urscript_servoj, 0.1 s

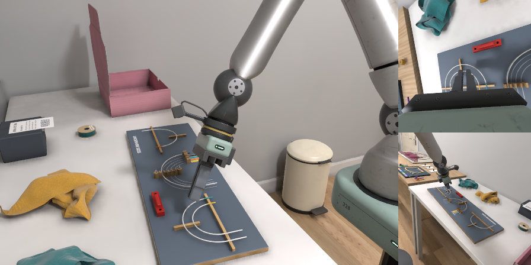R joints 77 29 59 133 -5 10 -6, 469 -108 908, 47 22 -85, -19 -92 -34, 7. Torso joints 490. Camera 685 433 1329, -35 -83 -44, -92 39 -1
servoj([1.3403, 0.5076, 1.0276, 2.3226, -0.0829, 0.1732, -0.0971])
rq_move(238)
set_torso([0.490])

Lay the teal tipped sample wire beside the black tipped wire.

servoj([1.2930, 0.4821, 0.9980, 2.3301, 0.0044, 0.1589, 0.0092])
rq_move(235)
